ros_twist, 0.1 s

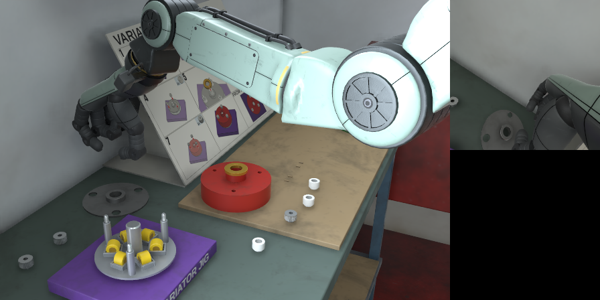R 785 -152 890, 1 -2 -100, 100 -4 1, 23, tips 22 27 129, 22 86 130, 8 52 89, -13 49 80. Camera 238 451 1278, 44 -79 -43, -88 -48 0

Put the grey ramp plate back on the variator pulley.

twist: {linear: {x: 0.009, y: -0.007, z: -0.111}, angular: {x: 0.05, y: -0.01, z: -0.62}}
gripper: {position: 0.023}
thumb: {thumb_x: 0.000, thumb_y: 0.000, thumb_z: 0.000}
index: {index_x: 0.000, index_y: 0.000, index_z: 0.000}
middle: {middle_x: 0.000, middle_y: 0.000, middle_z: 0.000}
ring: {ring_x: 0.000, ring_y: 0.000, ring_z: 0.000}
